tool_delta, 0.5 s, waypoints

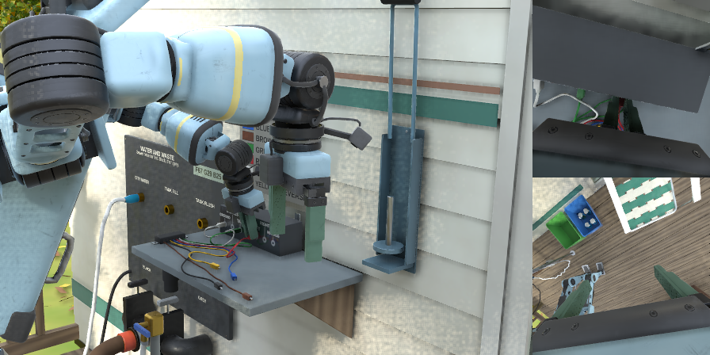R 41 282 883, 0 100 0, 36 0 -93, 110. L -31 526 1687, 20 96 18, 63 2 -78, 10. Base. Camera 568, 0 22 98, 100 -1 0

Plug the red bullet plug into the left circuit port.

R502500500500500500500 L499502500499503500490 B500500500
